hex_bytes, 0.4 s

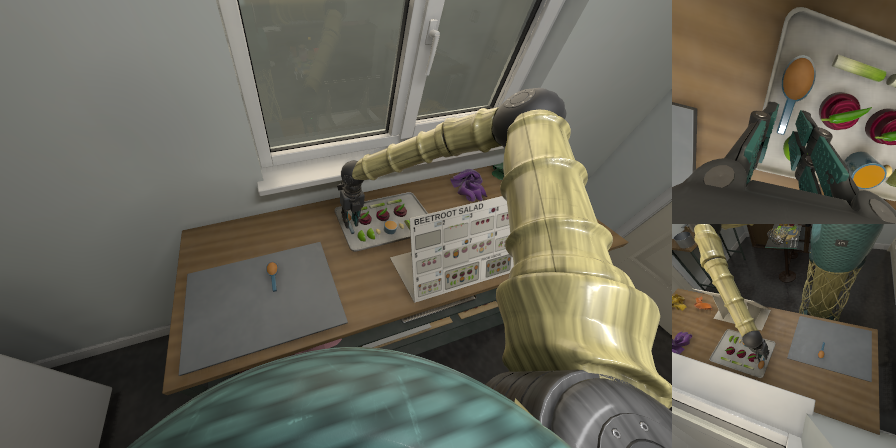R 59 760 704, 0 100 -1, 96 0 28, 26. Base. Head -15 48. Camera 821, 0 74 67, 100 0 0

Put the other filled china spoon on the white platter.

6454B56887F1810803B0E800800800800800
